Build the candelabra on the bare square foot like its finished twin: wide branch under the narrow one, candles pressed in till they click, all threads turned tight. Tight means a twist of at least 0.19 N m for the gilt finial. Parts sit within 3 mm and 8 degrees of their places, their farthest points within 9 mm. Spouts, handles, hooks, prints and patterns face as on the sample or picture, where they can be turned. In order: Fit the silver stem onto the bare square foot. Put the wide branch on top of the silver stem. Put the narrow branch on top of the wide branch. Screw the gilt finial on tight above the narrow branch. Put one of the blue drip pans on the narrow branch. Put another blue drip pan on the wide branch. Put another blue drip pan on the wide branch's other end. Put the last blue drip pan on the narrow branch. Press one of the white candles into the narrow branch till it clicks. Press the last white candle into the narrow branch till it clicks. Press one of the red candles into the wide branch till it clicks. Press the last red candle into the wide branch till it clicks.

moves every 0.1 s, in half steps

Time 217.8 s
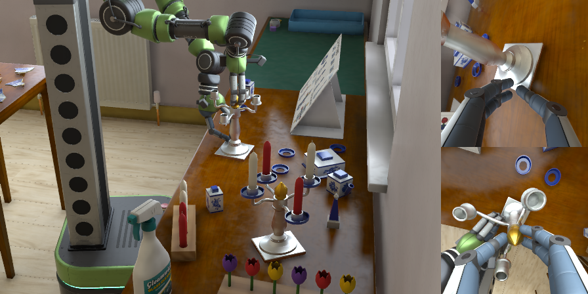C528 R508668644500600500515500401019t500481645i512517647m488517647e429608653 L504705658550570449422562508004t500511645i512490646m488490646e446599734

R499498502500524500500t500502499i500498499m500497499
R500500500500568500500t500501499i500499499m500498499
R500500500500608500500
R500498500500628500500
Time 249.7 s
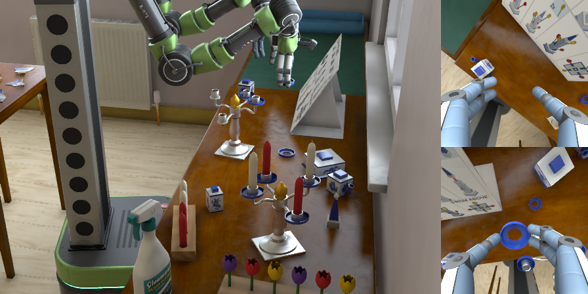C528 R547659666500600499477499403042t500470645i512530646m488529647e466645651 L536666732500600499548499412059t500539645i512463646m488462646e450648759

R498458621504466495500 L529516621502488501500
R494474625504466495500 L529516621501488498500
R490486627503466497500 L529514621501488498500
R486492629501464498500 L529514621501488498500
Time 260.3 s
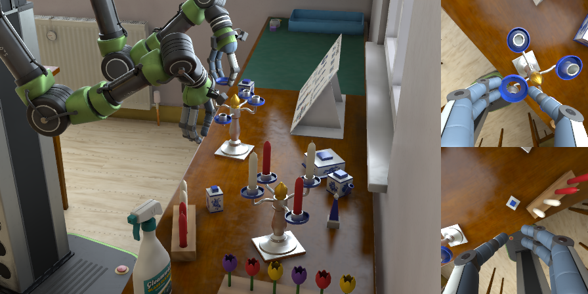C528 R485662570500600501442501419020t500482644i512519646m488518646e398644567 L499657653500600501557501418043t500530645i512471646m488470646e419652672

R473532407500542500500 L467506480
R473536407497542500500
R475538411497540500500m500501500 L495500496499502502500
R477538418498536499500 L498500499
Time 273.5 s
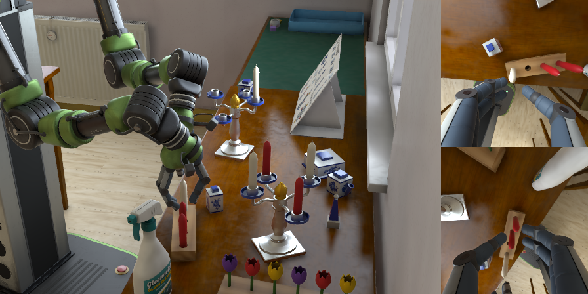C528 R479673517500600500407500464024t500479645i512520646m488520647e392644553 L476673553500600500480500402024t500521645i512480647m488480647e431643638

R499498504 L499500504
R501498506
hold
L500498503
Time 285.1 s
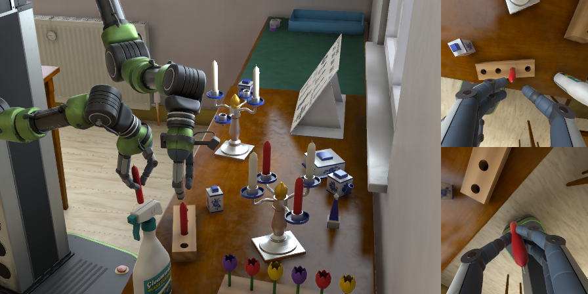C528 R448688560501600500421501439003t500490644i512511646m488509646e353653575 L478673529500600500490500400024t500521646i512480646m488480646e436631620

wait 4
L500500503
hold
hold
hold
L499514504
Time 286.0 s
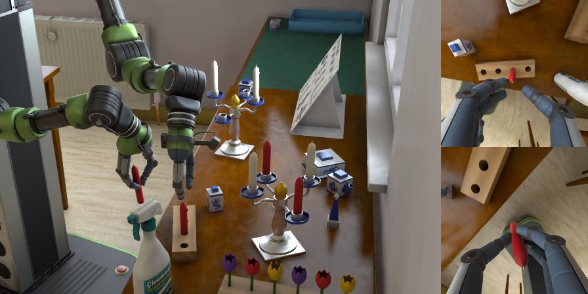C528 R448688560501600500421501439003t500490644i512511646m488509646e353653575 L478673529500600500490500400024t500521646i512480646m488480646e436631620

L498532506
L498556506
L499570504498502499500
L497576503
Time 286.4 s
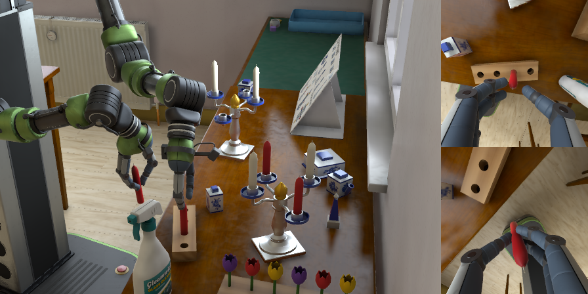C528 R448688560501600500421501439003t500490644i512511646m488509646e353653575 L478682530500600500490500400024t500521646i512480646m488480646e435632622

L499574502t500495499i500504500m500504500
L499560502t500494499
L499544502t500494500i500505500m500505500
L499524502t500496500i500505500m500505500
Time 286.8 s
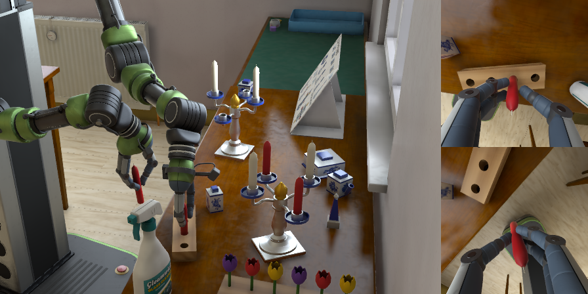C528 R448688560501600500421501439003t500490644i512511646m488509646e353653575 L477694530500600500490500401015t500516645i512484646m488484646e435632622

Lt500496500i500505500m500505500
Lt500495500i500505500m500505500
Li500505500m500505500
Lt500497499i500502499m500502499
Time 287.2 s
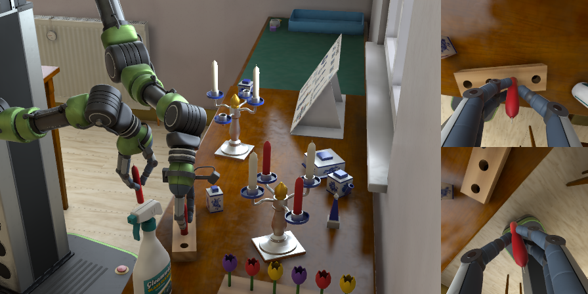C528 R448688560501600500421501439003t500490644i512511646m488509646e353653575 L478695530500600500490500401008t500513646i512488647m488488647e435632622

Lt500490495i500508496m500508496
Lt500482490i500514493m500514493
L500496503t500481490i500516493m500515493
L499476504m500515494
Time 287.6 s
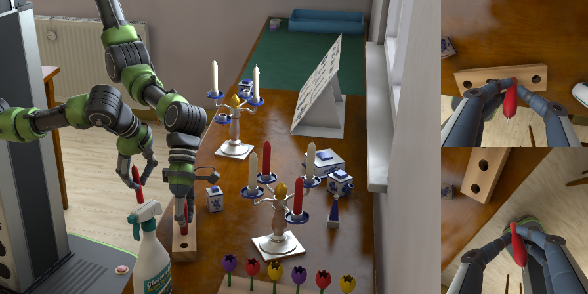C528 R448688560501600500421501439003t500490644i512511646m488509646e353653575 L478695530500600500490500401004t500510644i512489646m488489646e435632622

L501452506500498500500i500516493
L503426521500496500500
L509412539500494500500
L516404565500492500500
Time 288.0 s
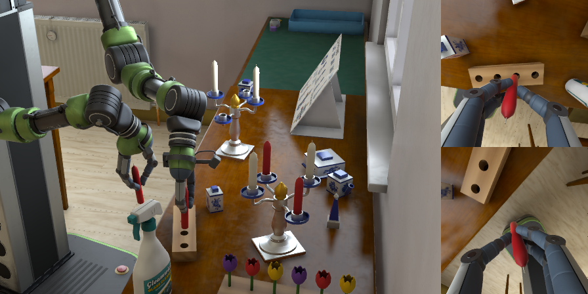C528 R448688560501600500421501439003t500490644i512511646m488509646e353653575 L478684533500600500492500400004t500510644i512489646m488490646e435634624

L523404582500488500500
L524406593502486501500
L526408597502486501500
L526408597502486501500
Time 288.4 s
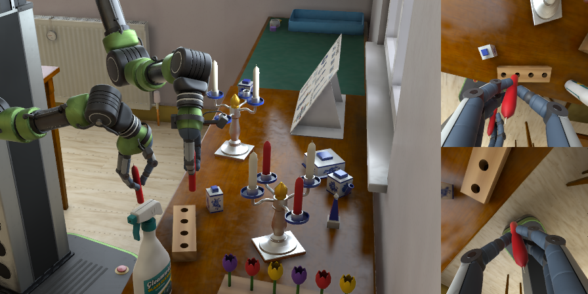C528 R448688560501600500421501439003t500490644i512511646m488509646e354653575 L483667548500600499499499400003t500510644i512489646m488490646e434639632

R500496503 L526408597502484501500
R507482514500496500500 L526410597503482500500
R518464528500492500500 L528414601503482500500
R531440544500486500500 L529420605502480501500
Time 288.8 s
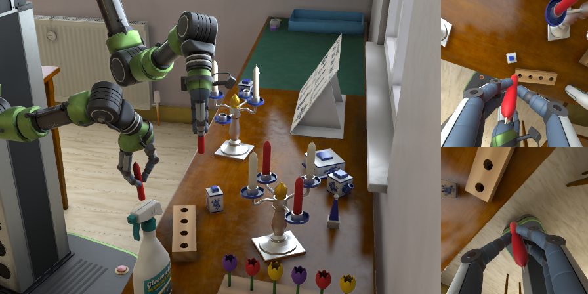C528 R449685562500600501422501437003t500490644i512511646m488509646e355653574 L488651565500600500510499400003t500510644i512489646m488490646e436641638

R541422557500482500500 L530426611502478501500
R549412569499478502500 L530436614502476501500
R555410577499478502500 L532444618502474501500
R560414584500478500500 L534454622500474500500
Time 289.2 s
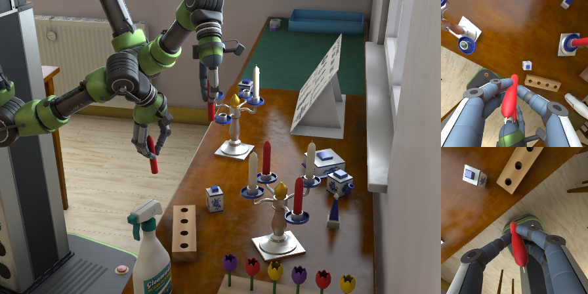C528 R458671573500600500430500428003t500490644i512511646m488509646e368652572 L493640585500600499524500403003t500510644i512489646m488490646e440642644

R564420589500478500500 L534462625501472498500
R567430595502476501500 L534474628503470500500
R570440600502476501500 L534482628502468501500
R573452603501478498500 L534490628502466501500
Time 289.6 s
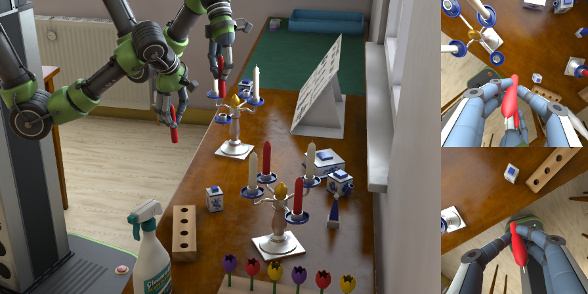C528 R470658590499600500442499419003t500490644i512511646m488509646e387648574 L500634607500600499541500409003t500510644i512489646m488490646e443643652

R575462604501480498500 L534494628501466498500
R575474607501480498500 L533498629501466498500
R575482607500482500500 L533500629501466498500
R572490601500484500500 L534504628500464500500
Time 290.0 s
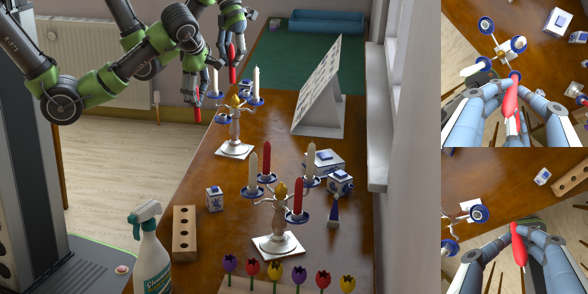C528 R484653609499600499452499412003t500490644i512511646m488509646e403641581 L507634631500600499560499420003t500510644i512489646m488490646e443644661

R567496592501486498500 L534510625502464501500
R552498572501488498500 L531524622502466501500
R537498552501492498500 L527540614503468500500
R519498527 L521560593503474500500
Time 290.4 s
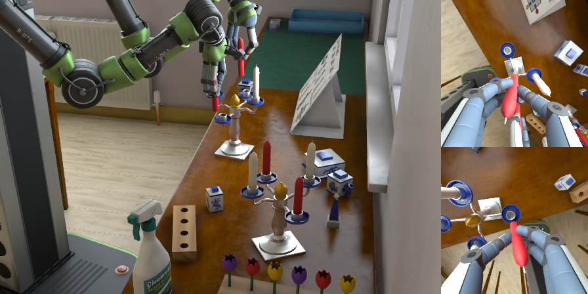C528 R494652622499600499459499409003t500490644i512511646m488509646e413634588 L513637651499600499574500433003t500510644i512489646m488490646e442646670

R507498511 L516572568503480500500
L508570538
L502558517
L499534504501498498500
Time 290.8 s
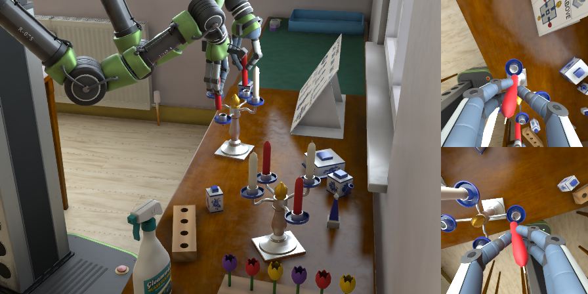C528 R496652625499600500460499409003t500490644i512511646m488509646e414633589 L516650662499600500581501442003t500510644i512489646m488490646e434648673

hold
hold
hold
Lt500484492i500517492m500514493
hold
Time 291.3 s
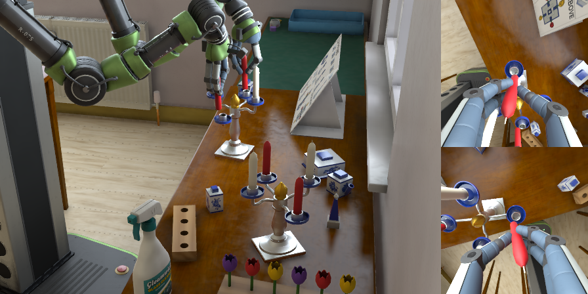C528 R496652625499600500460499409003t500490644i512511646m488509646e413633589 L516653663500600500581501442003t500510644i512489646m488490646e433649673

R497498497 L497496497
R495498496 L497496495
hold
hold
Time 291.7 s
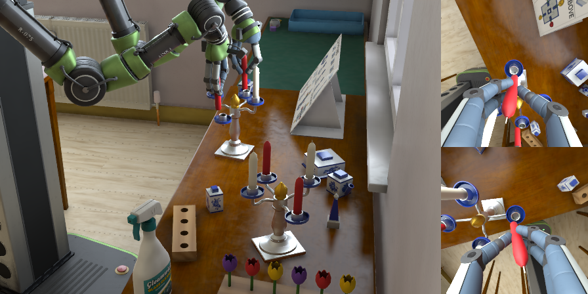C528 R496652624499600500460499409003t500490644i512511646m488509646e413633588 L516652662500600500581501442003t500510644i512489646m488490645e433649673

hold
R507502495496500502500 L502502507503500503500
R516506493489500504500 L507506514506500505500
R520508491488500505500 L508508515509500505500
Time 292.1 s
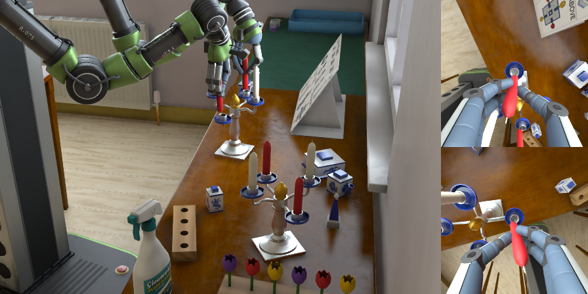C528 R498653623498600496460495409003t500490644i512511646m488509646e415632589 L517653664498600502581503442003t500510644i512489646m488490645e434649673

R516508493489500504500 L507510511509500505500
R508510494 L503510505
R503510497 L499512502
R498514499 L497516500
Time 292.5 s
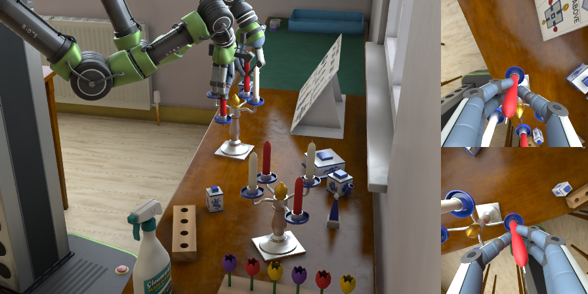C528 R500655623496600492460491409003t500490644i512511646m488509646e417630590 L518656665496600506581507442003t500510644i512489646m488490645e435648672

R498520499 L496522499
R497526500 L498526499
R497530500 L498528499
R496528499 L498526499
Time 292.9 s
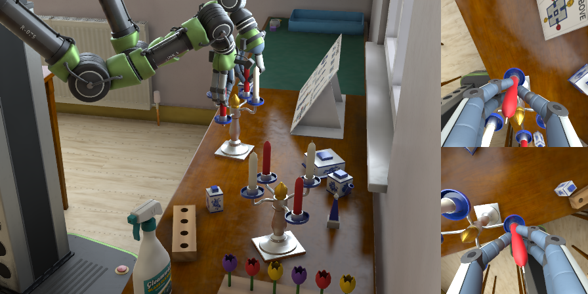C528 R500660623496600492460491409003t500490644i512511646m488509646e416631590 L518660665496600506581506442003t500510644i512489646m488490645e433649673

R497524497 L497520500
R497522497 L497520500
hold
Lt500483492i500514494m500513495
hold
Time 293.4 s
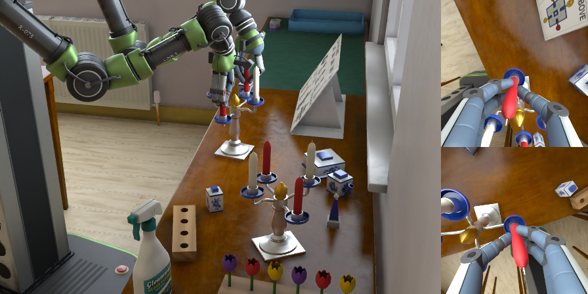C528 R500661623497600492460492409002t500490643i512511646m488509646e416631589 L518661665497600506581506442003t500510643i512489645m488490645e432649672

hold
R498510499t500514493i500487494m500486494 L496508499t500491496i500508497m500507497
R497500500500500500500t500503498i500497498m500498498 L496500499500500500500t500501500i500501500m500501500
R497500500t500489501i500509500m500511500 L496498499t500502500i500499500m500499500
R497498500t500484502i500513501m500515500 L496496499t500502500i500498500m500498500
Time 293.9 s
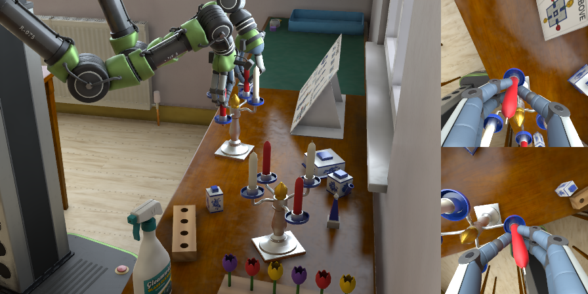C528 R500661623497600492460492409011t500486643i512515645m488514646e416631589 L518660665497600506581506442007t500512643i512488646m488488645e432649672

R497484497t500483503i500514501m500515501 L496484499t500503500i500497500m500497500
R495468496t500491502m500511501 L494470501t500509501i500491500m500491500
R494456495t500497500i500503500m500504500 L494456501t500512501i500487500m500487500
R497456495501500498500t500501500m500500501 L495452503m500488501
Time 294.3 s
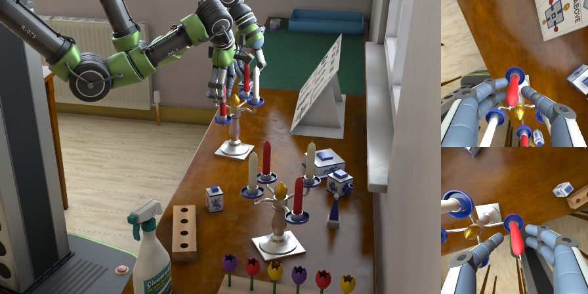C528 R500655622497600492460492409035t500473645i512526647m488526647e416631590 L517655665497600506581506442026t500522644i512478646m488479645e434649673

R510474485503502497500t500501500m500499500 L500458516498502496500t500506501i500495501m500494501
R527496473503504497500 L509466533498504493500
R539520450498506496500 L521486559497510495500
R544530425497510495500t500496500i500504500m500504500 L531502575495516496500
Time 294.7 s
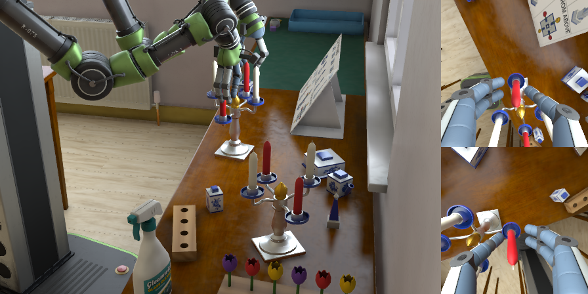C528 R505655616499600493457493410034t500474646i512525646m488525647e419629588 L520651672500600504579503439033t500525645i512475647m488475646e437648675

R537510409497512495500t500494500i500505500m500505500 L545510556494524501500
R527476405501512496500m500505500 L553508524494528501500t500505500i500496500m500496500
R509440424508510496500 L549500494494528501500t500506500i500494500m500494500
R494422448514506499500 L535498483496522499500m500495500
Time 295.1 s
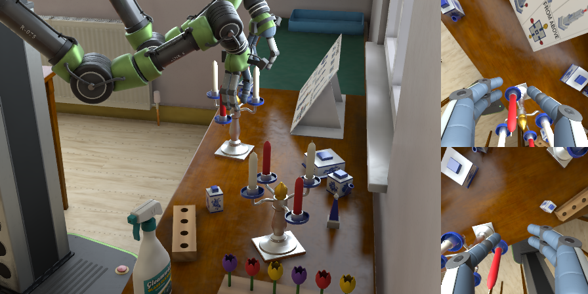C528 R510651601501600495451496413044t500469646i512530646m488530647e421628581 L529652676500600500568501427042t500530645i512471647m488471646e445644679

R487424471513504500500 L517496486
R487438487509502502500
R491464495504502501500
R493484499
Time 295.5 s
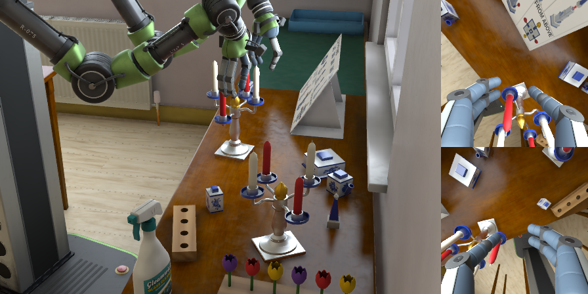C528 R508641599500600500449500414045t500468646i512530646m488531647e423626578 L531652675500600500565500424045t500531645i512469647m488470646e447643679

hold
hold
hold
hold
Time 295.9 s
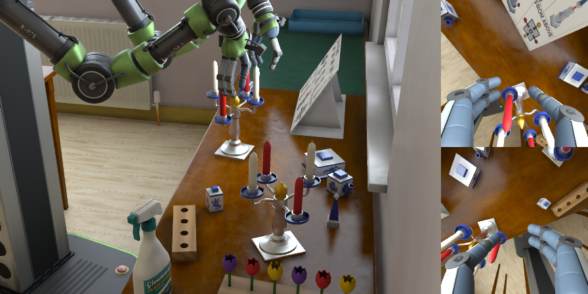C528 R508641599500600500449500414045t500468646i512530646m488531647e423626578 L531652675500600500566500424045t500531645i512469647m488470646e447643679

hold
hold
hold
hold
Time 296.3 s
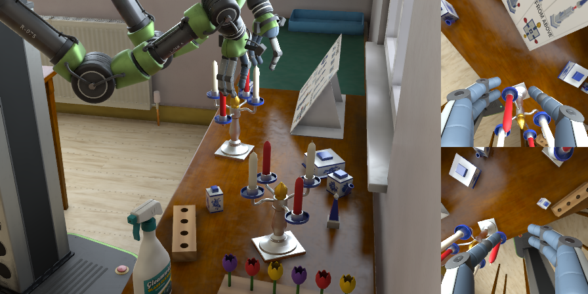C528 R508641599500600500449500414045t500468646i512530646m488531647e423626578 L531652675500600500566500425045t500531645i512469647m488470646e447643679

done
